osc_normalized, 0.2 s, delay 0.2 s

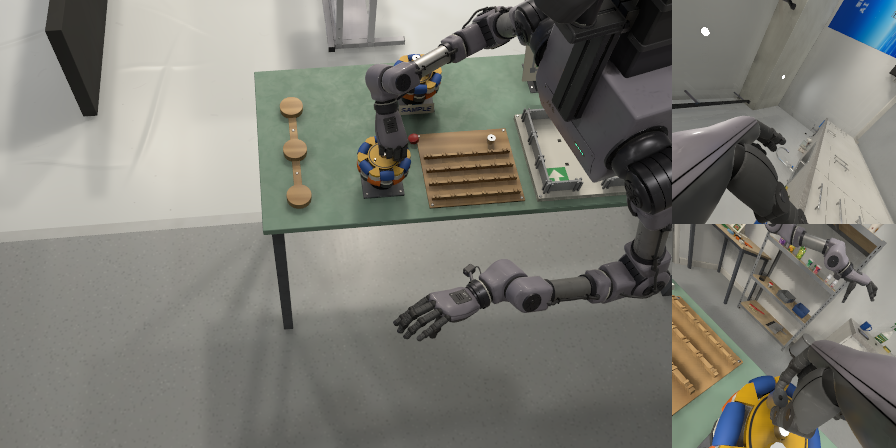R 297 -329 951, 0 1 -100, 6 100 1, 8, tips 14 30 124, 22 62 125, 5 44 73, -11 40 65, -27 38 59. L 484 216 1095, 72 25 -65, -69 13 -71, 96, tips 15 12 123, 26 -105 124, 5 -106 125, -16 -106 122, -40 -102 103. Base. Camera 877 718 2556, -19 -48 -86, -94 35 1

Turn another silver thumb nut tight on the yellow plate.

[0.002, -0.002, -0.002, 0.004, -0.001, -0.198, 1.00, 0.000, 0.000, 0.000, 0.000, 0.000, 0.000, 0.000, 0.000, -0.008, 0.000, 0.000, -0.008, 0.000, 0.000, -0.009, 0.000, 0.000, 0.000, 0.000, 0.000, 0.000, -1.00, 0.000, 0.000, 0.000, 0.000, 0.000, 0.000, 0.000, 0.000, 0.000, 0.000, 0.000, 0.000, 0.000, 0.000, 0.000, 0.000, 0.000, 0.000]
